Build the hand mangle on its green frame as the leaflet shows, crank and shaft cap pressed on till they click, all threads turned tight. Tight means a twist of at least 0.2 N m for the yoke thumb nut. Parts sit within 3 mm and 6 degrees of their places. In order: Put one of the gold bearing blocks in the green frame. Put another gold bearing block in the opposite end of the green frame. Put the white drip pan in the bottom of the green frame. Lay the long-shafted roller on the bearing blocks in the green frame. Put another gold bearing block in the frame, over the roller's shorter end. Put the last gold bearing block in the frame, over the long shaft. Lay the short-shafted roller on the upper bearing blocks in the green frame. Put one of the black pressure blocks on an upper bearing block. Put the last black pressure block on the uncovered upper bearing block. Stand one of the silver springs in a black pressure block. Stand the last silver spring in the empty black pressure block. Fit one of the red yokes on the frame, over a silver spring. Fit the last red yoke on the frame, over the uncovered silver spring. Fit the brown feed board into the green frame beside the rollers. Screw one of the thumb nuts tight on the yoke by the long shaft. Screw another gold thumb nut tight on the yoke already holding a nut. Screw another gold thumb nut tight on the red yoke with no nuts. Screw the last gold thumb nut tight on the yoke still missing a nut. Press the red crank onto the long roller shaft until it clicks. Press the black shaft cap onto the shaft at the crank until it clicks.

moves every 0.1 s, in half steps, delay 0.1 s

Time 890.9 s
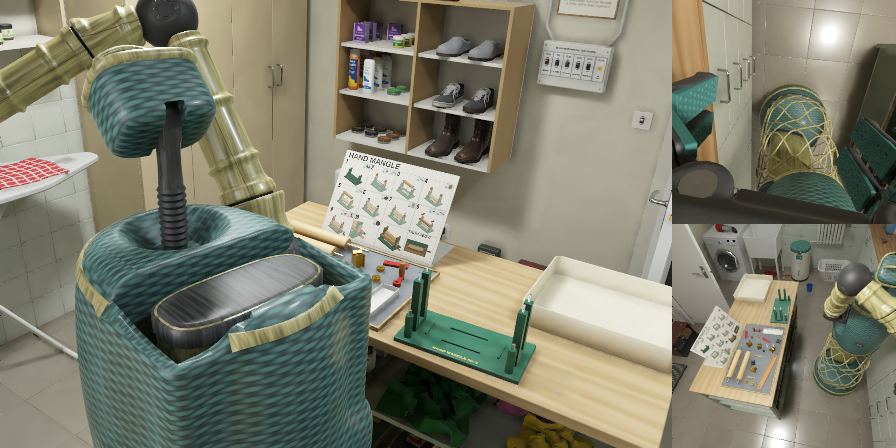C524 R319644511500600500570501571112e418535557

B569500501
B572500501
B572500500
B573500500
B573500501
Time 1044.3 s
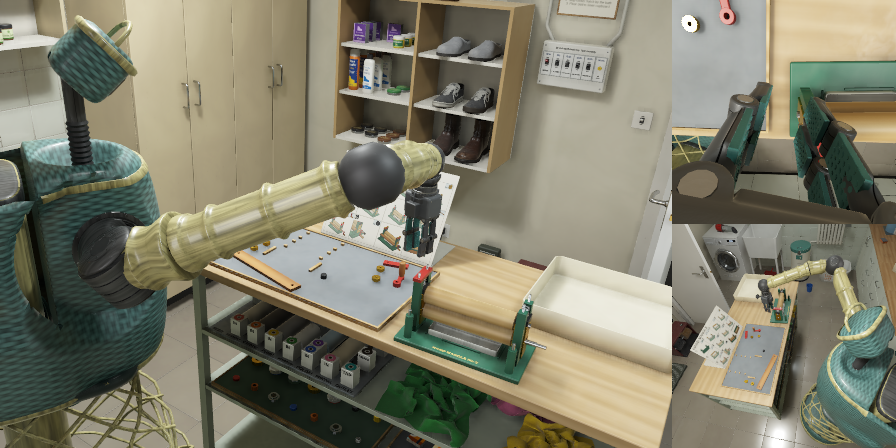C524 R560676611500600500563500422034e520589502

R490534580501538498500e503504581
R490536576503538499500
R493536575503536499500
R493536575501536498500
R490536576500538500500e499516580
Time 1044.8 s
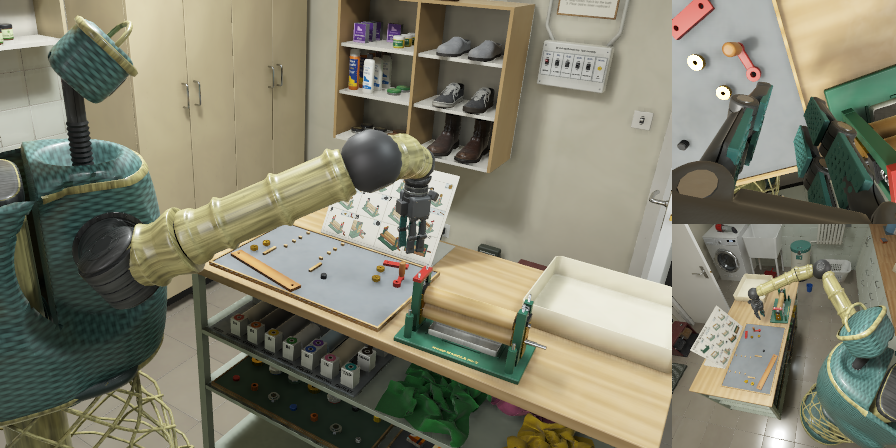C524 R558686632500600500532500405034e521591524

R492534577500538500500e496520577
R493536575501538498500e494522578
R491536574501536498500
R490536576501536498500
R492536577501538498500
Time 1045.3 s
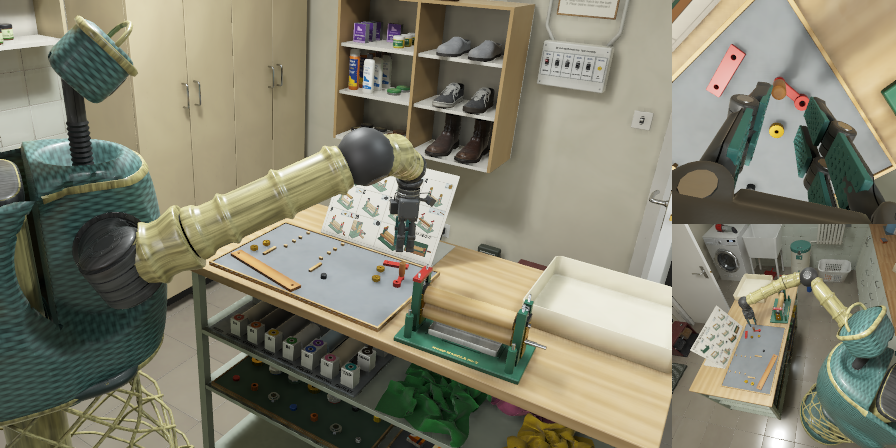C524 R556696653500600499497499400034e519597547

R493538575501538498500e485532576
R493544571501532498500
R493552562503526499500
R496552538503516499500
R499548515
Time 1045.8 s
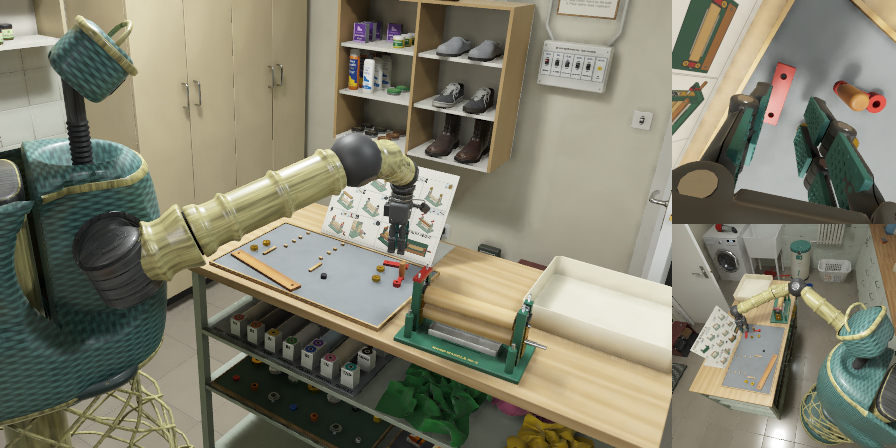C524 R554709670500600500470500405034e515607565

R499528502
hold
hold
hold
hold
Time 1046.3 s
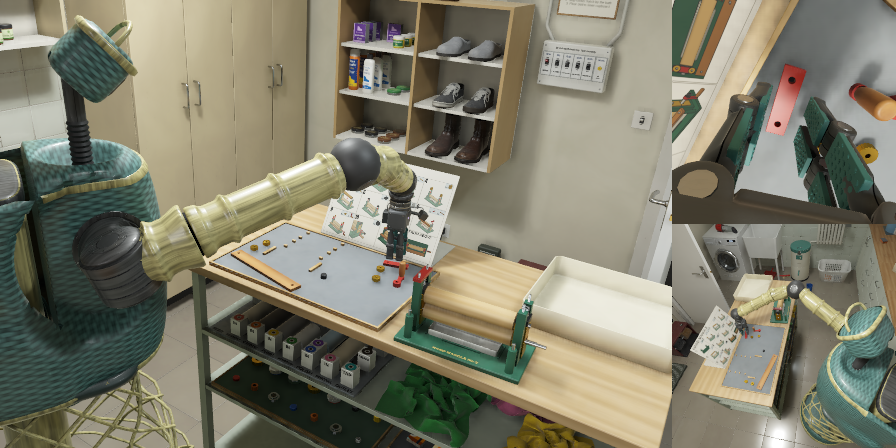C524 R554712670500600500470500405034e515608566

hold
R501500498
R503500499
hold
hold
hold
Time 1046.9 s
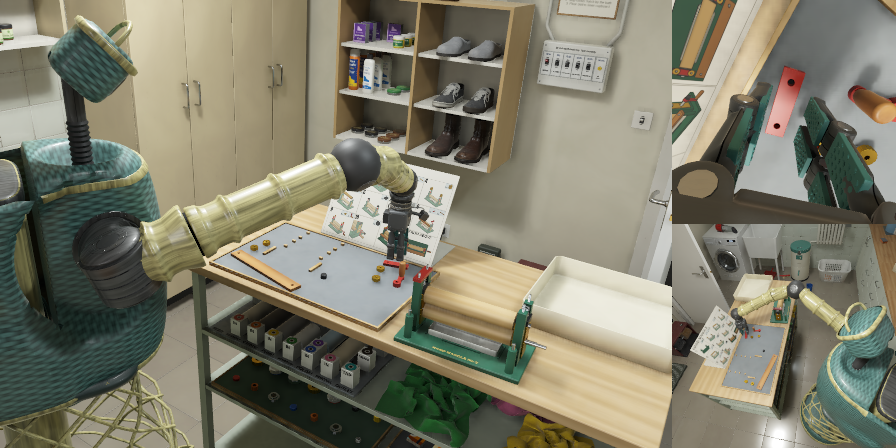C524 R555712670500600500470500405034e515609566

R500516500e504514502
R500532500e506524505
R500538500e505524507
R500530500e504518505
R498518499
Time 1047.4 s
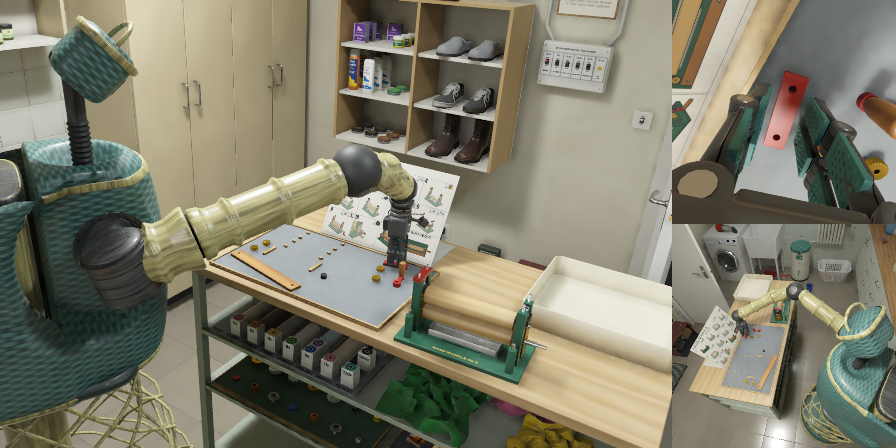C524 R555719670500600500470500405034e516613567

R500506500
hold
R499500502498500499478
hold
hold
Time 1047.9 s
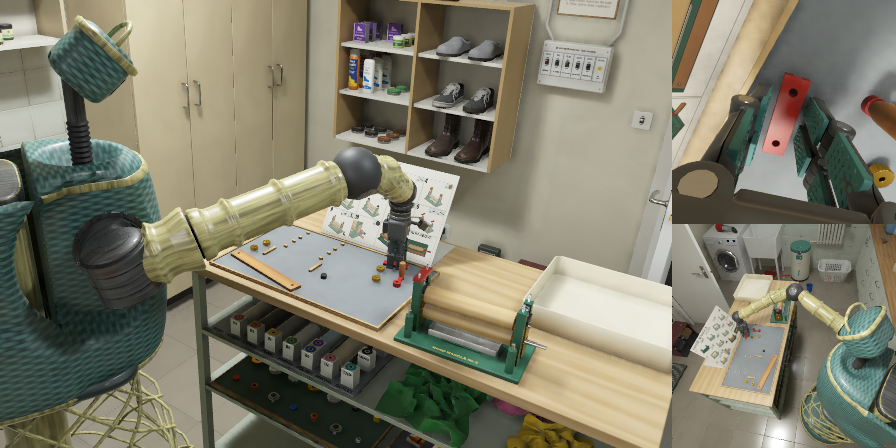C524 R555720670500600500470500405022e516614568

hold
hold
hold
R498470499
R503442495
R515418476500494500500e503458463
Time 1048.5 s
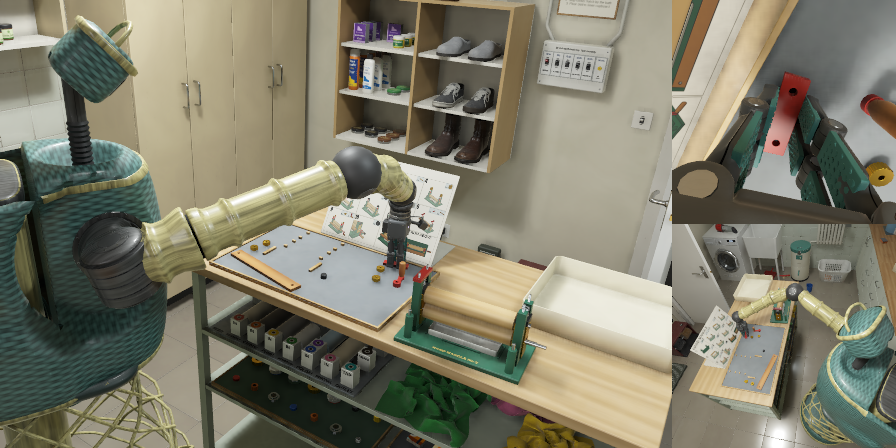C524 R555717670500600500470500405022e515610566

R527418453500488500500
R543434430501478503500
R551454414499470502500e524478418
R556468410499468502500e526490415
R557470408500466500500e524490415
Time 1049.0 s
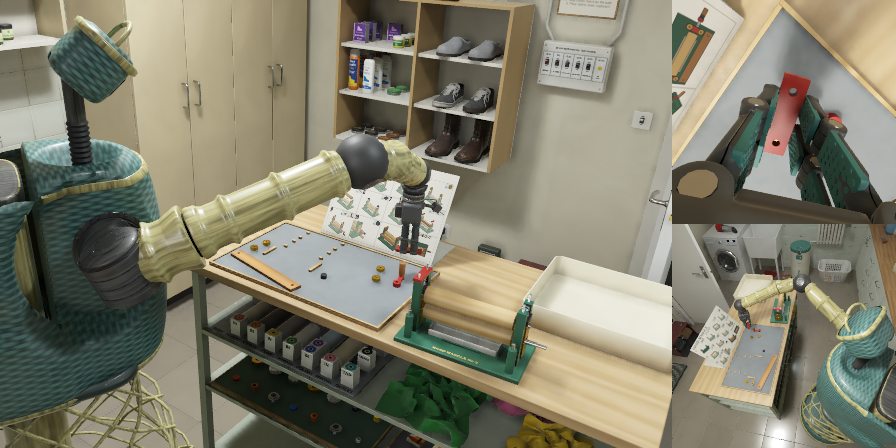C524 R565700654500600500488500401022e520602547

R557470408500466500500e519492420
R555470407497466501500e515496422
R557470408497466501500e515500424
R558470406500466500500e513498423
R555470407500466500500e509498426
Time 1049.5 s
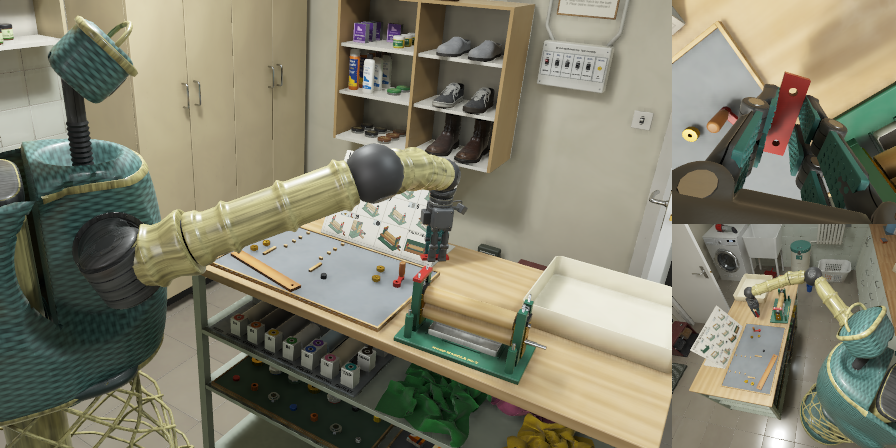C524 R580692628500600500520500402022e525601525

R555468407500466500500e508502428
R556470410498464499500e505504433
R556472410497464501500e503506438
R556470410499466502500e500506439
R554468409500466500500e501506442
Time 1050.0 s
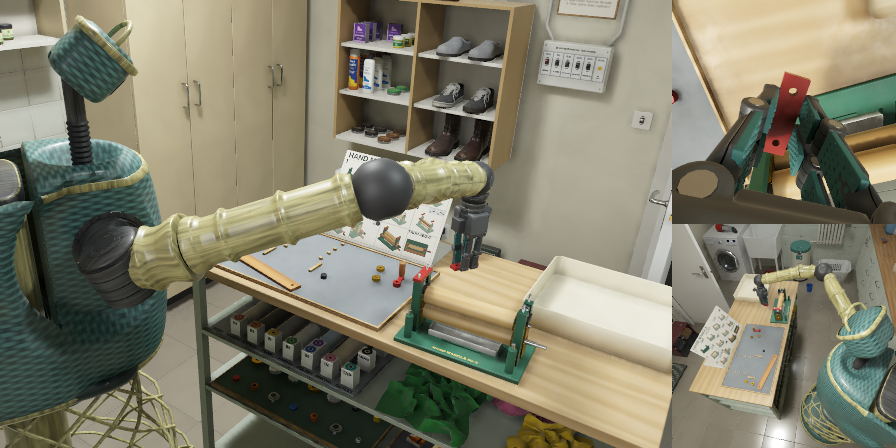C524 R596684603500600500551500414022e526602506

R554468409500466500500e499506445
R556468410498466499500e498508452
R556470410498466499500e499510454
R556472410498466499500e499510459
R554472409500468500500e499510463
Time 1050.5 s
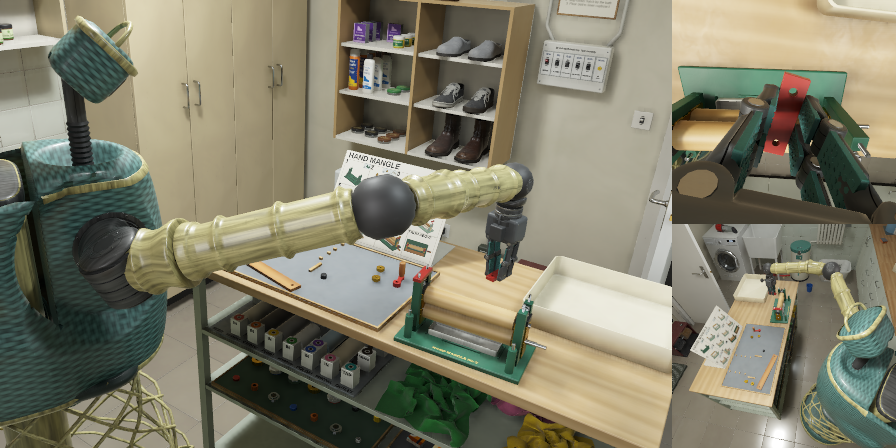C524 R611676578500600500576500435022e526604493

R550476416500470500500e500512470
R535492441498480499500
R518508469498492499500
R506512488498496499500
R504506493
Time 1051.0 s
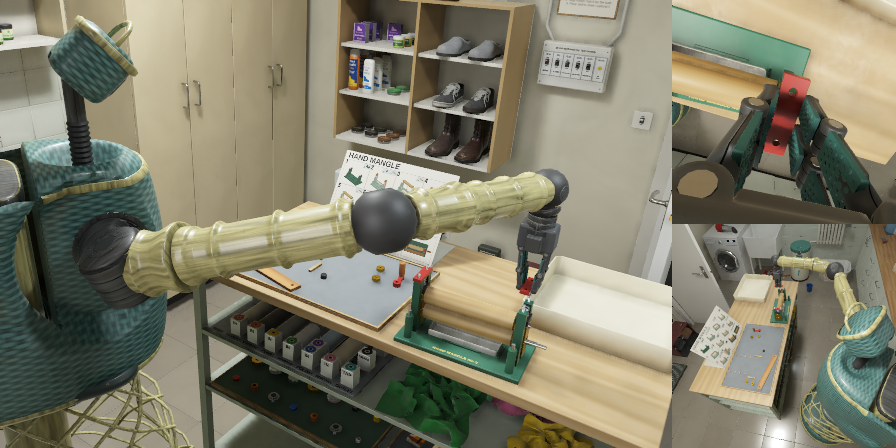C524 R621674561500600500587500450022e526607488

R502502496
R500502500
R499500502
hold
hold
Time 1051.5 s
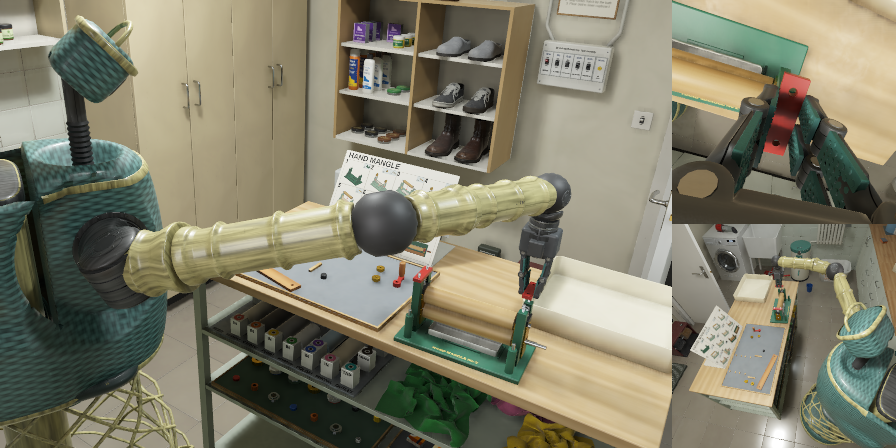C524 R622675560500600500587500451022e526607488

hold
hold
R496498503
hold
R496496503
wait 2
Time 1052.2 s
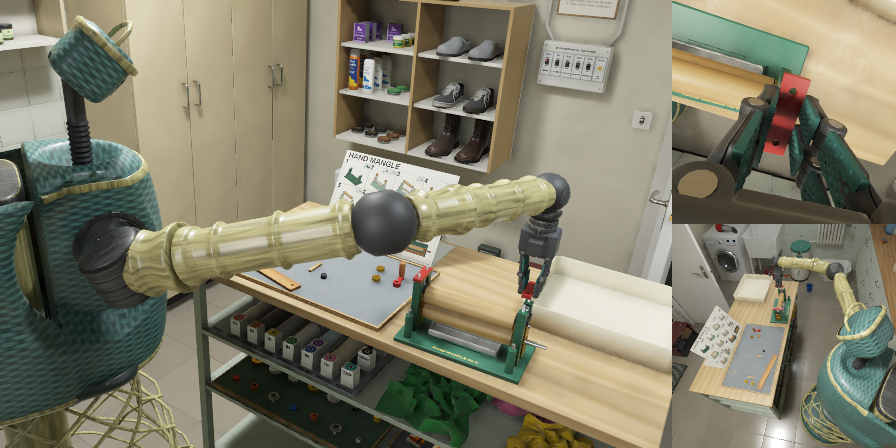C524 R621675561500600500587500451022e526607488

R494500490
R489502483
R486502479502498501500
R489500483
R494502490
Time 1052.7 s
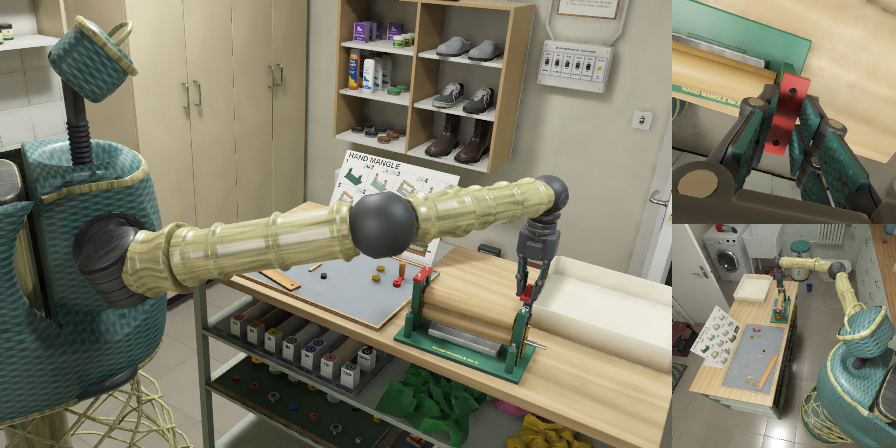C524 R619676557500600501587500451022e525607483

R496504498
R497506501
R500508500
R500508500
R498510499
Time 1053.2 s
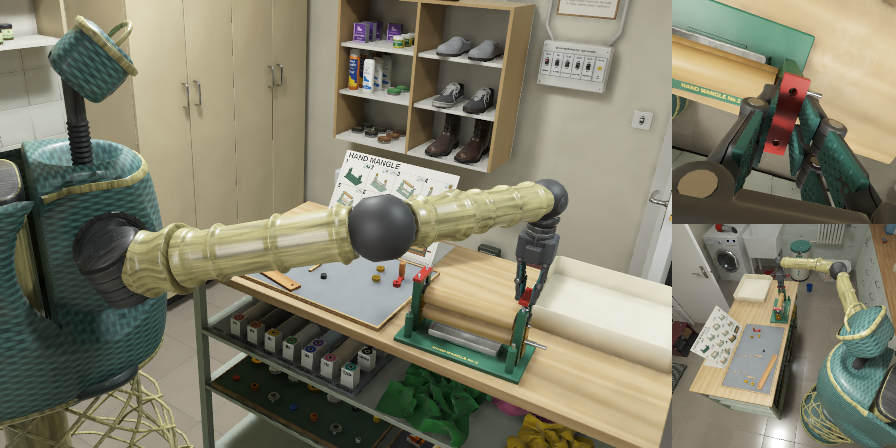C524 R619677557500600501587501451022e525607482

R498512499
hold
hold
R498504499
R499498497
hold
